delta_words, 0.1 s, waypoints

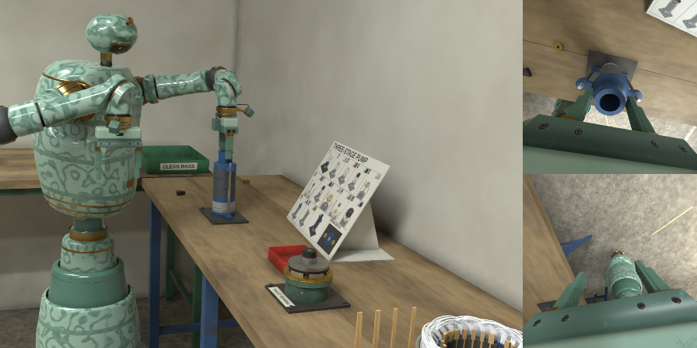R -351 345 1560, 0 100 -1, -94 0 -34, 86. L -99 350 1970, 0 100 1, 34 1 -94, 59. Base. Camera 1412, 1 20 98, 100 -5 0

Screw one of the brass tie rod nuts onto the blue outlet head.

R up 1 tipaway 0 L up 30 tipaway 0 B500500500
